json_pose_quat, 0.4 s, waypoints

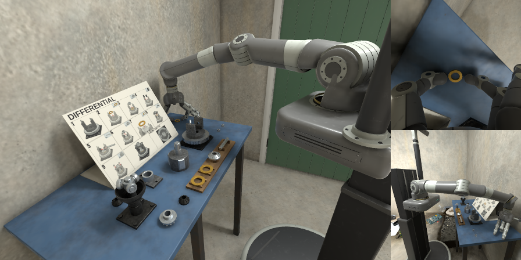R 785 113 4, -2 -5 -100, -50 -87 5, 35, tips 0 -30 157, 30 125 157, 0 29 160, -30 122 159. Base. Camera -151 677 520, 71 -52 -47, -62 -78 -7
{"arm": {"position": [0.785, 0.113, 0.004], "rotation": [0.025, 0.966, -0.257, -0.006], "gripper": 0.035, "thumb": [0.000, -0.030, 0.157], "index": [0.030, 0.125, 0.157], "middle": [0.000, 0.029, 0.160], "ring": [-0.030, 0.122, 0.159]}, "base": [0.000, 0.000, 0.000]}

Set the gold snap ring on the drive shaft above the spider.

{"arm": {"position": [0.785, 0.113, 0.003], "rotation": [0.026, 0.966, -0.258, -0.006], "gripper": 0.021, "thumb": [0.000, -0.023, 0.156], "index": [0.030, 0.117, 0.163], "middle": [0.000, 0.019, 0.158], "ring": [-0.030, 0.116, 0.164]}}
